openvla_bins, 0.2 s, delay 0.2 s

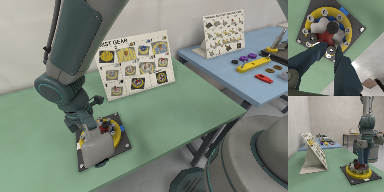R -177 150 462, 4 73 69, 68 48 -55, 26. Camera 499, -4 -72 -69

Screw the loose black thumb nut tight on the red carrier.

124 129 127 132 186 181 51
